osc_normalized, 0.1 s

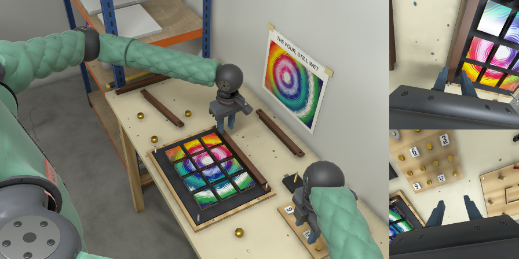R 676 -257 113, 0 0 -100, -19 -98 0, 46. L 743 202 74, 0 0 -100, -100 2 0, 29. Base. Camera 143 -590 1029, 37 61 -70, 85 -52 -1

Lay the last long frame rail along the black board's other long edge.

[0.102, 0.139, -0.003, 0.003, 0.005, -0.143, 0.16, -0.040, 0.139, 0.063, 0.001, -0.001, 0.080, 0.47, 0.000, 0.000, 0.000]
